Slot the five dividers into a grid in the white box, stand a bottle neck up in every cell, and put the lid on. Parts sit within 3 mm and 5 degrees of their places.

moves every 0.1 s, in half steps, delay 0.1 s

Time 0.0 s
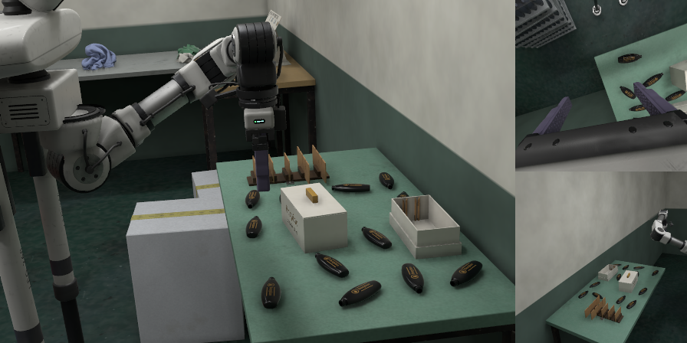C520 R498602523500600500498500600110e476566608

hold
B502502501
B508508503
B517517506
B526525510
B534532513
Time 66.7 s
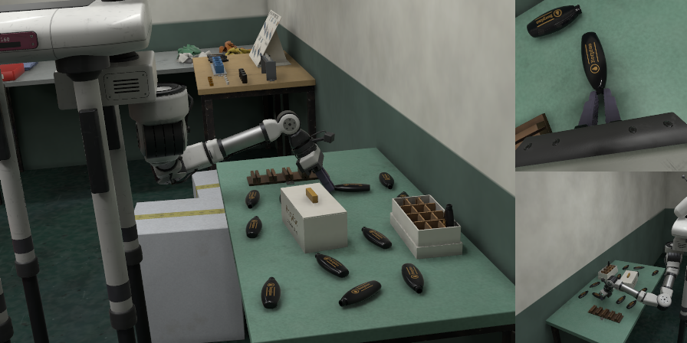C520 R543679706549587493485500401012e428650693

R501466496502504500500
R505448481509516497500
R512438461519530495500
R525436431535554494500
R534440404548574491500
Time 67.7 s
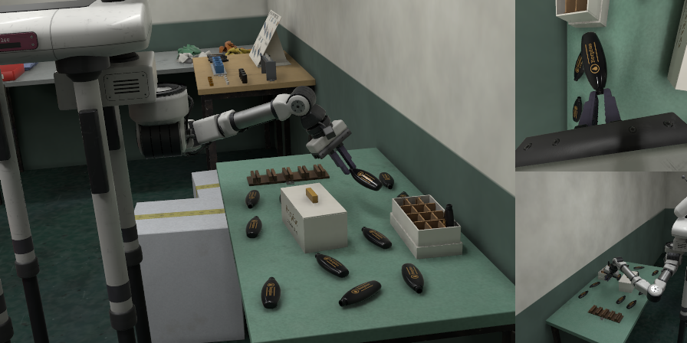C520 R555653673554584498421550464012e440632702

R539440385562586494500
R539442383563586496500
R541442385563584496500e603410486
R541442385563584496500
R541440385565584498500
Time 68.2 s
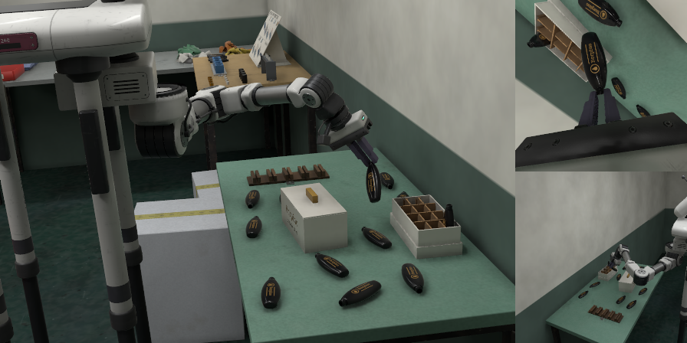C520 R565638643558582503430547554012e463609703

R541440385565582498500
R538442391563578498500
R530454412551564500500
R520468438536546500500
R511484469520524499500
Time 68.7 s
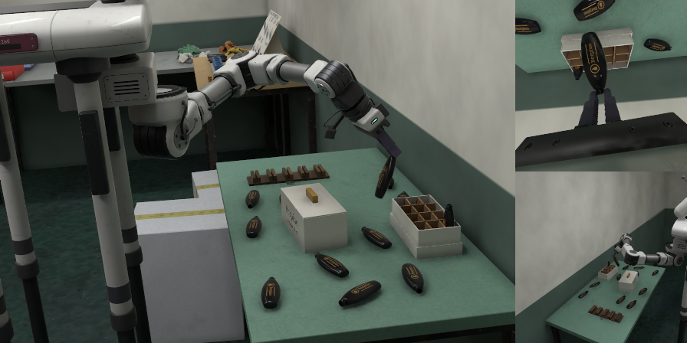C520 R574625617561579506483506598012e487585690

R504494488
hold
hold
R508502501498500498500
R520502499499500492500
R549506500503500480500e517518495
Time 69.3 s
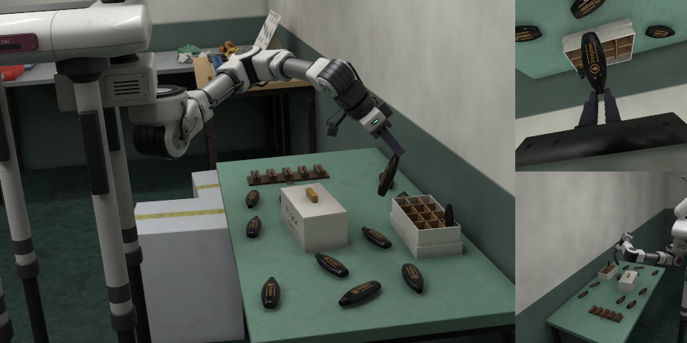C520 R576623615562578506490500599012e490582687

R575508498505498468500e528526488
R596514495504498460500e535538485
R598520495503500458500
R577534498503500466500
R549548498502500478500
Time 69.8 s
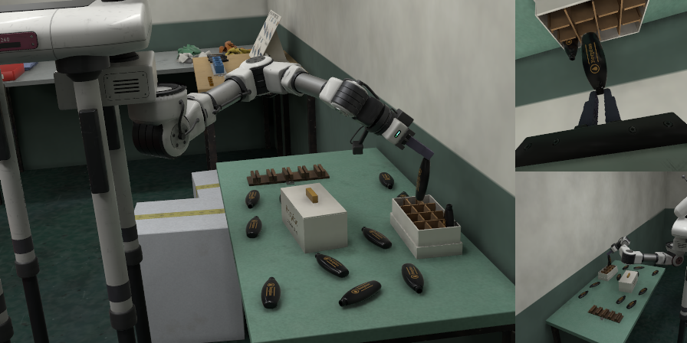C520 R594626614580559509489500599012e497589684

R522558500500500488500
R508562499
R502564500
R500564500
R498560500
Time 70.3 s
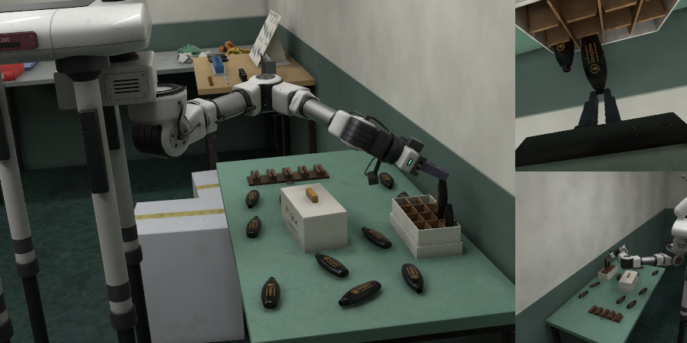C520 R601640614586550509489501599012e500600683

R498550500
R500536500
R500520500
R500508500
R500502500
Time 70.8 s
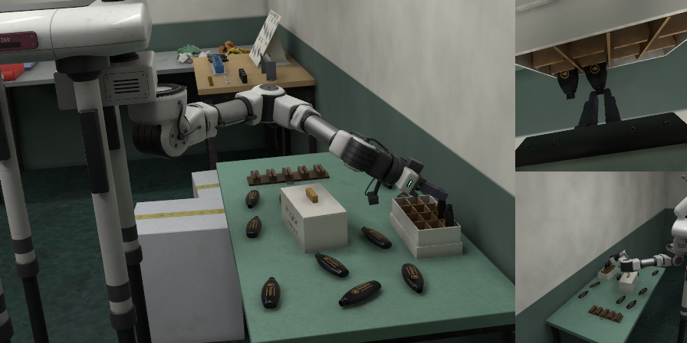C520 R601651614586551509489501599012e500607682

hold
hold
R500502500500500500518
hold
hold
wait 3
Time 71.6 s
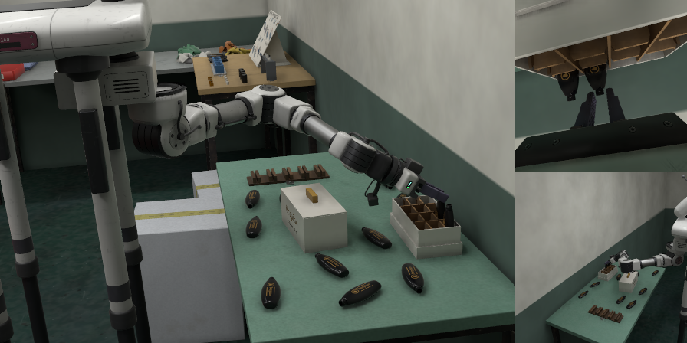C520 R601652614586550509489501599028e500607682

R498488500
R496472501
R481444505495498503500
R460418512489496508500e467456527
R429412525475492514500e442460543
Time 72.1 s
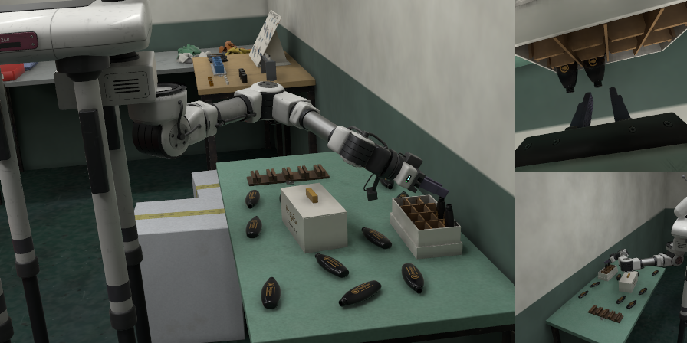C520 R600647614585551509488502599030e499604683

R400432541462488522500e416476557
R382466552453484529500e396502564
R378500555450480534500
R377524557449476538500
R379530558449474538500
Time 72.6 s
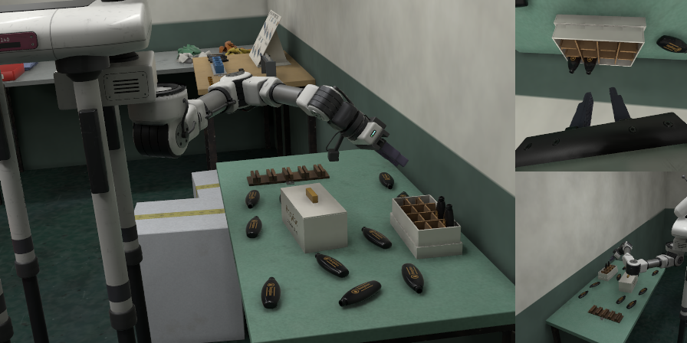C520 R575633624573568499474529592030e478600697

R377530559451472539500
R377530559455472541500e374546526
R377532557457470544500e382544514
R377530557458470546500
R375530557460468548500
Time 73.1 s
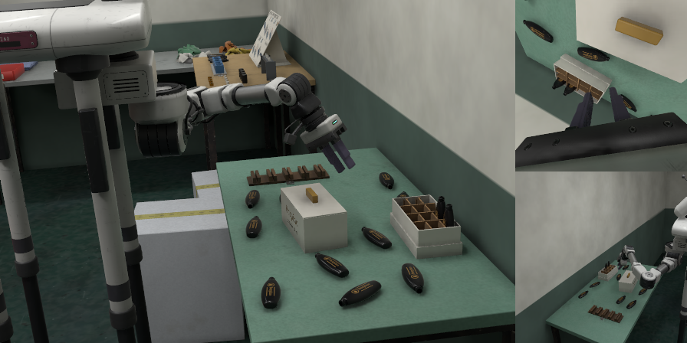C520 R545641639549585482441547566030e447611705

R375526557464468549500
R375528557466468549500
R375530559469468552500
R375548559471468554500
R379576558475468555500
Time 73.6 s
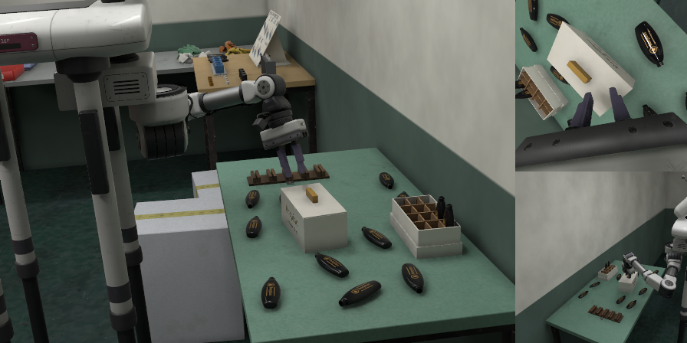C520 R513648653520591464411532532030e418617702

R395590548478472547500
R419582538486480536500
R450558524492488523500
R476530510498494512500
R493510503499498504500
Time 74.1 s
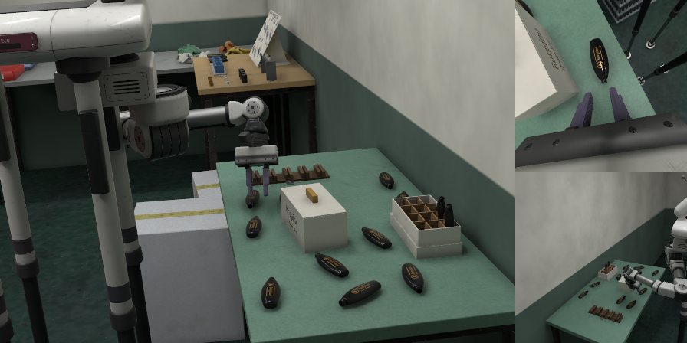C520 R490666664497587451400502509030e401621696

hold
hold
R502516490
R501536480
R500548474
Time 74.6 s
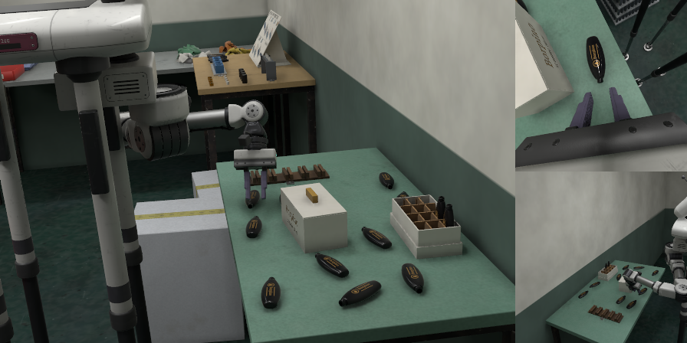C520 R489668664496587450400500508030e401622695

R498548473
R498538477
R499528484502502500470
R499514492
hold
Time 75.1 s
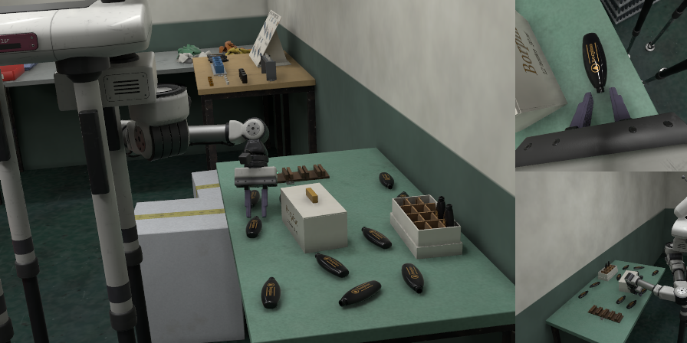C520 R489678658496587451400500509030e401627694

hold
hold
hold
R500498500
R500482500
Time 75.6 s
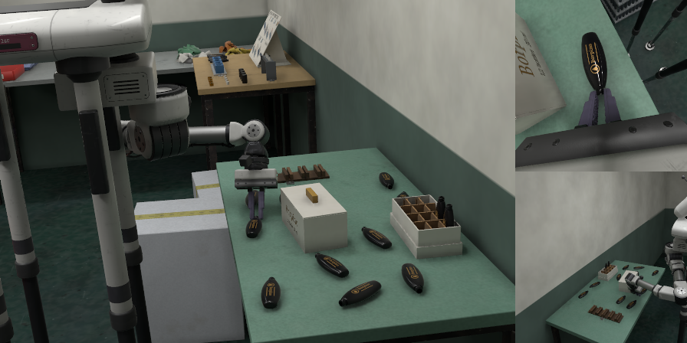C520 R489679658496587451400500509012e401627694

R504458499
R520414491503506492500
R543378483507516481500
R574370467515528468500
R603384454521538457500
